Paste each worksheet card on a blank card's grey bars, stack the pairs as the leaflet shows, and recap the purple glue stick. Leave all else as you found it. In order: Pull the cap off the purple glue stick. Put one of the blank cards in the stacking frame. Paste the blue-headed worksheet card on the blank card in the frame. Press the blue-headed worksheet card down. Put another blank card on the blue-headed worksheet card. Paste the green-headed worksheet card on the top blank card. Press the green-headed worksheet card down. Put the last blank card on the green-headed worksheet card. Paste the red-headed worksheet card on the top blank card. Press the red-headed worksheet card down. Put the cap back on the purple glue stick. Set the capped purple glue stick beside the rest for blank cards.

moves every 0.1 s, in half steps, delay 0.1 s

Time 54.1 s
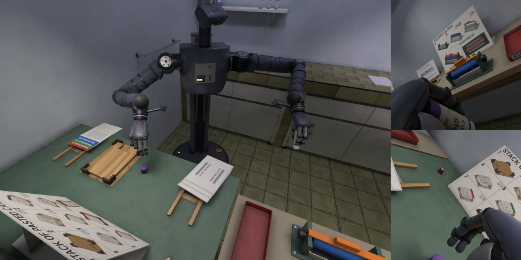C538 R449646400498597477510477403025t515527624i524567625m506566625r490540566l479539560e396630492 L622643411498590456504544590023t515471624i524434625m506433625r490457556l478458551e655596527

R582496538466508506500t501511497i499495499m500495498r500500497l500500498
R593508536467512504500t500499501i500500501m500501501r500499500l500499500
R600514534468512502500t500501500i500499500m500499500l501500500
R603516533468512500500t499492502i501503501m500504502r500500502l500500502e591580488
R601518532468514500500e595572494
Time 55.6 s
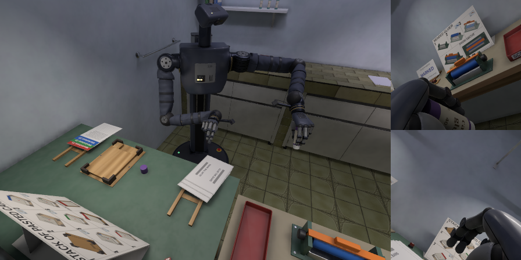C538 R524652424473543414489410458022t515528624i524565625m506565625r490540566l478539560e462668492 L622644411498590456504544590023t515471624i524434625m506433625r490457556l478458551e655596527

R523504506492502499500
hold
hold
hold
hold
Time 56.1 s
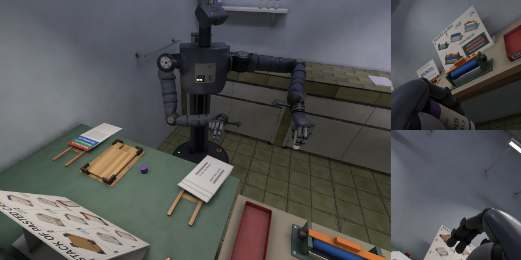C538 R531652425471537412488407465022t515528624i524565625m506565625r490540566l478539560e468667492 L622643411498590456504544590023t515471624i524434625m506433625r490457556l478458551e655596527

R505514497495502503500
R513530494487506506500
R520546490480508508500e533484477
R526556486473510510500e547478474
R525556483471510511500e561482487
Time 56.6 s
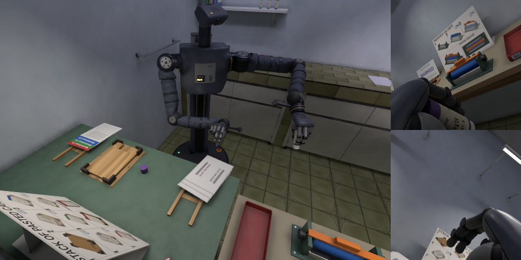C538 R533658424466528410491404474022t515528624i524565625m506565625r490540566l478539560e472666491 L622643411498590456504544590023t515471624i524434625m506433625r490457556l478458551e655596527

R518538491481506506500
hold
R500502500500502500500
hold
R498500499
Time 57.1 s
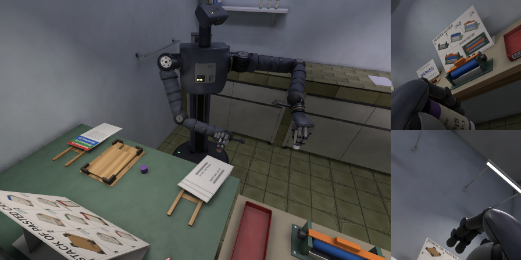C538 R536665422460513409495401488022t515528624i524565625m506565625r490540566l478539560e481663489 L622643411498590456504544590023t515471624i524434625m506433625r490457556l478458551e655596527

hold
Re495492484
Re496484469
Re498480463
R500500500e501478465
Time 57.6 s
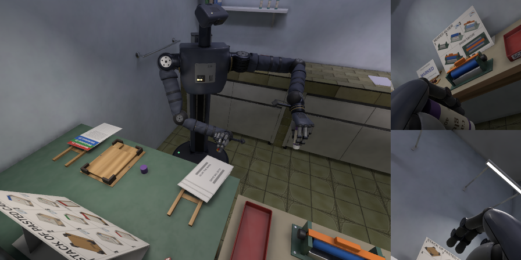C538 R536665422460513409495401488022t515528624i524565625m506565625r490540566l478539560e481662486 L622643411498590456504544590023t515471624i524434625m506433625r490457556l478458551e655596527

Re502482475
hold
hold
hold
B500500506
